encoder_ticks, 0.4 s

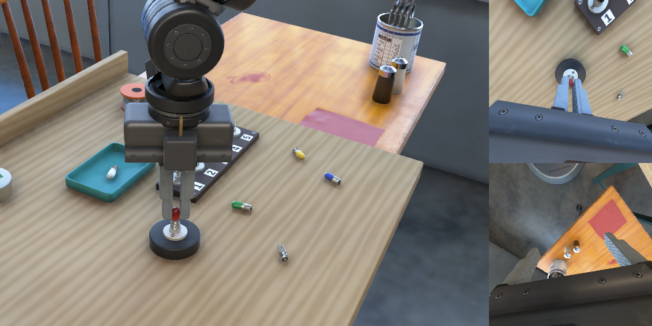R joints 149 -10 -132 96 -27 52 -156, 456 26 248, 0 0 -100, 0 100 0, 110. L joints -9 128 -45 106 -29 23 -96, 273 672 55, 0 0 -100, -38 -92 0, 8. Torso joints 666. Camera -246 926 486, 71 -46 -54, -50 -86 9
3741,1932,545,3141,1736,2641,276,110,1946,3500,1540,3260,1720,2312,961,8,666

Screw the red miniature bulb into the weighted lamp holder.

3740,1930,544,3139,1736,2642,276,110,1874,3542,1510,3263,1832,2322,382,5,666
